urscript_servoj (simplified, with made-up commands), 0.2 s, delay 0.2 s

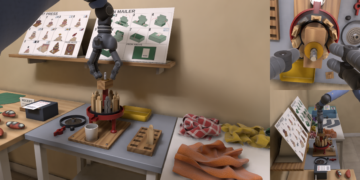R joints 140 16 -119 101 -69 44 62, 709 -9 266, 1 0 -100, -31 95 0, 49, tips 0 -38 176, 15 34 177, -15 33 177. Torso joints 453. Base. Camera 141 -581 395, 79 56 -24, 59 -81 3
servoj([2.4389, 0.2834, -2.0814, 1.7563, -1.2028, 0.7595, 1.0793])
rq_move(173)
set_thumb([0.000, -0.038, 0.176])
set_index([0.015, 0.034, 0.177])
set_middle([-0.015, 0.033, 0.177])
set_torso([0.453])
set_base([0.000, 0.000, 0.0000])

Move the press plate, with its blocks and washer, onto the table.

servoj([2.3788, 0.3078, -2.0836, 1.8132, -1.1622, 0.6863, 1.1431])
rq_move(164)
set_thumb([0.000, -0.039, 0.177])
set_index([0.015, 0.037, 0.178])
set_middle([-0.015, 0.038, 0.178])
set_base([0.000, 0.000, -0.0003])
